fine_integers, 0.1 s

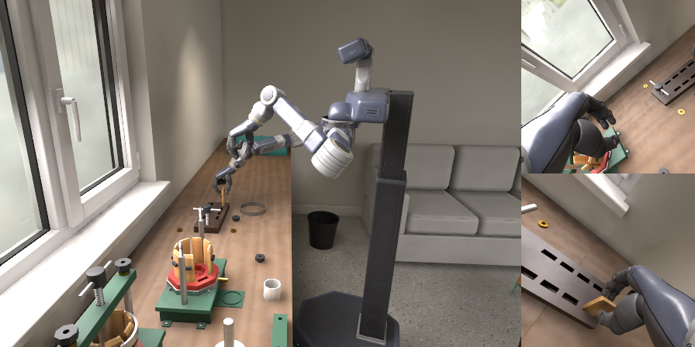R 651 21 101, 0 0 -100, 96 26 0, 22, tips 15 28 124, 23 66 125, 6 65 125, -10 40 66, -22 39 59. L 397 380 404, 0 0 -100, -98 -17 0, 16, tips 15 -31 125, 24 -63 125, 6 -63 125, -10 -41 66, -21 -39 60. Base. Camera -85 1499 735, 33 -89 -31, -94 -35 1
65109,2134,10076,-19041,-24963,-33,2185,1514,2848,12416,2334,6568,12484,639,6500,12536,-978,4003,6613,-2152,3925,5924,39722,38037,40362,-24049,20183,-21,1631,1524,-3128,12483,2388,-6253,12530,605,-6265,12518,-978,-4063,6574,-2109,-3898,5952,0,0,0

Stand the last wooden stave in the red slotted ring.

65128,2108,10129,-19055,-24963,-42,2039,1521,3045,12415,2332,6470,12483,638,6297,12537,-980,4007,6626,-2085,3900,5950,39649,38063,40370,-24047,20182,-24,1660,1537,-3195,12485,2386,-6259,12529,604,-6327,12517,-982,-4068,6589,-2079,-3893,5945,0,14,-2
